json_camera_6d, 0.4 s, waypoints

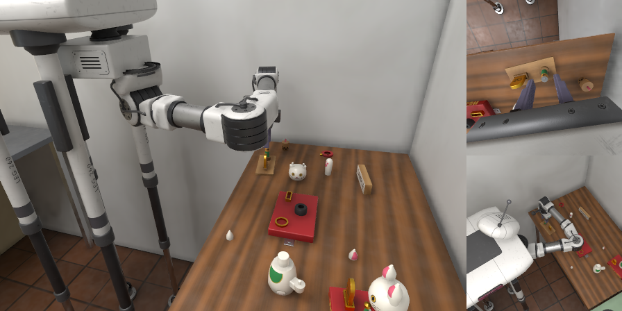R 118 -49 1048, 5 88 47, 21 -47 86, 38. Base. Camera 531, -4 -88 -47
{"arm": {"position": [0.118, -0.049, 1.048], "rotation": [-0.976, -0.058, 0.211, 0.213, -0.466, 0.859], "gripper": 0.038}, "base": [0.000, 0.000, 0.000]}

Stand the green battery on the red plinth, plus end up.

{"arm": {"position": [0.119, -0.022, 1.063], "rotation": [-0.976, -0.057, 0.211, 0.213, -0.466, 0.859], "gripper": 0.038}, "base": [0.000, 0.000, 0.000]}
